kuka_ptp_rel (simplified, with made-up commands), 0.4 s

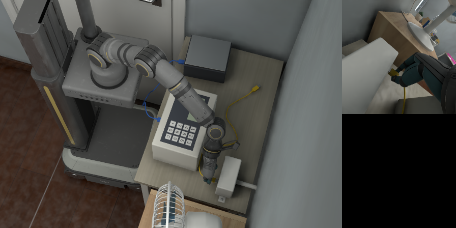R joints 24 50 -3 73 135 -49 -78, 525 -333 57, 9 -4 -100, -14 -99 2, 3, tips 13 28 104, 13 50 105, 6 37 53. Torso joints 515. Base. Camera 513 -894 1742, -10 42 -90, 98 22 0

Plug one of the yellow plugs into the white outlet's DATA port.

PTP_REL {A1 -0.38, A2 0.47, A3 -0.21, A4 -0.48, A5 -0.41, A6 0.67, A7 1.30}
GRIP(0.0)
